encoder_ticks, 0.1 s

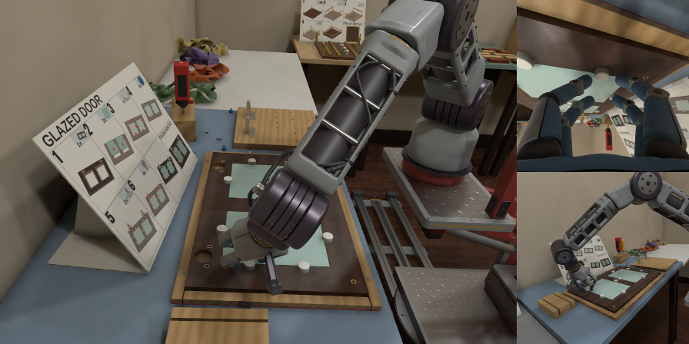R joints -48 52 77 -31 74 45, 792 366 874, 18 -56 -81, 95 30 0, 32, tips 18 -22 146, 18 26 147, -18 22 147, -18 -22 146. Torso joints 367. Base. Camera 800 875 1356, -3 -85 -53, -100 0 5
1498,2635,2920,1691,2895,2564,32,18,-22,146,18,26,147,-18,22,147,-18,-22,146,367,0,0,2048

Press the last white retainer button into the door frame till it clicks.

1496,2622,2932,1692,2898,2565,30,18,-22,146,18,23,147,-18,21,146,-18,-21,146,367,0,0,2048
